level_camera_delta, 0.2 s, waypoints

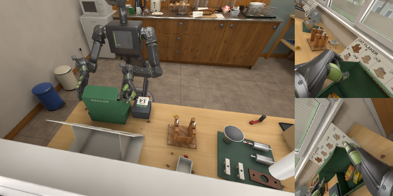R -358 533 633, 83 17 -53, -55 41 -72, 29, tips 56 104 74, 27 143 97, 4 153 102, -18 146 96, -40 123 85. L -151 562 543, -50 42 -76, -84 0 55, 15, tips 15 -28 125, 15 -71 126, 6 -44 74, -10 -41 66, -22 -39 59. Base. Camera 756, -1 71 70, 100 2 0

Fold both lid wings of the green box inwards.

R515490500499502492499t500500500i500499501m500499500r500498499l500499501 L485505510501486500496t500500500i501507499m500500501r500501500l500500500 B500500500
